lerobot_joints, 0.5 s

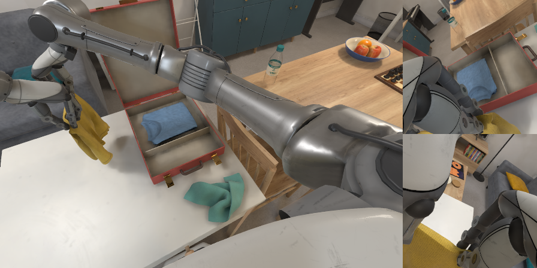R joints 74 10 -45 69 73 -74 -17, 700 159 276, -1 0 -100, 19 98 0, 2, tips 17 39 135, 25 56 136, 7 58 136, -11 52 131. L joints 76 69 -74 120 100 -47 -13, 578 153 274, -1 0 -100, -24 97 0, 1, tips 16 -38 136, 25 -54 136, 8 -56 136, -11 -52 132. Torso joints 773. Base. Head -24 53. Camera 124 -27 682, 54 -25 -80, -41 -91 0
{"right_j1.pos": 74.2, "right_j2.pos": 10.2, "right_j3.pos": -44.8, "right_j4.pos": 69.3, "right_j5.pos": 72.8, "right_j6.pos": -73.9, "right_j7.pos": -16.5, "right_grip.pos": 1, "right_thumb_x.pos": 16.6, "right_thumb_y.pos": 39.0, "right_thumb_z.pos": 134.7, "right_index_x.pos": 25.4, "right_index_y.pos": 55.8, "right_index_z.pos": 135.9, "right_middle_x.pos": 6.6, "right_middle_y.pos": 57.7, "right_middle_z.pos": 136.5, "right_ring_x.pos": -11.2, "right_ring_y.pos": 51.6, "right_ring_z.pos": 131.3, "left_j1.pos": 76.1, "left_j2.pos": 69.2, "left_j3.pos": -73.6, "left_j4.pos": 119.9, "left_j5.pos": 100.4, "left_j6.pos": -47.0, "left_j7.pos": -13.2, "left_grip.pos": 1, "left_thumb_x.pos": 16.3, "left_thumb_y.pos": -37.9, "left_thumb_z.pos": 135.8, "left_index_x.pos": 24.6, "left_index_y.pos": -54.0, "left_index_z.pos": 135.7, "left_middle_x.pos": 7.7, "left_middle_y.pos": -55.7, "left_middle_z.pos": 135.7, "left_ring_x.pos": -11.2, "left_ring_y.pos": -52.3, "left_ring_z.pos": 131.8, "t1.pos": 772.8, "forward.pos": 0.0, "left.pos": 0.0, "turn_left.pos": 0.0, "pan.pos": -24.3, "tilt.pos": 53.3}

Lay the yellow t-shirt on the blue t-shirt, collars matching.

{"right_j1.pos": 73.9, "right_j2.pos": 13.7, "right_j3.pos": -42.7, "right_j4.pos": 67.9, "right_j5.pos": 75.3, "right_j6.pos": -75.4, "right_j7.pos": -21.3, "right_grip.pos": 0, "right_thumb_x.pos": 19.0, "right_thumb_y.pos": 62.3, "right_thumb_z.pos": 125.9, "right_index_x.pos": 21.9, "right_index_y.pos": 42.0, "right_index_z.pos": 129.9, "right_middle_x.pos": 6.0, "right_middle_y.pos": 49.2, "right_middle_z.pos": 132.1, "right_ring_x.pos": -11.1, "right_ring_y.pos": 51.9, "right_ring_z.pos": 131.3, "left_j1.pos": 78.5, "left_j2.pos": 62.2, "left_j3.pos": -73.8, "left_j4.pos": 115.5, "left_j5.pos": 97.3, "left_j6.pos": -48.0, "left_j7.pos": -8.9, "left_grip.pos": 0, "left_thumb_x.pos": 19.3, "left_thumb_y.pos": -65.9, "left_thumb_z.pos": 124.8, "left_index_x.pos": 21.3, "left_index_y.pos": -38.9, "left_index_z.pos": 128.7, "left_middle_x.pos": 6.2, "left_middle_y.pos": -48.4, "left_middle_z.pos": 132.2, "left_ring_x.pos": -11.2, "left_ring_y.pos": -51.1, "left_ring_z.pos": 130.8, "t1.pos": 772.8, "forward.pos": 0.0, "left.pos": -0.1, "turn_left.pos": 0.0, "pan.pos": -24.3, "tilt.pos": 53.3}
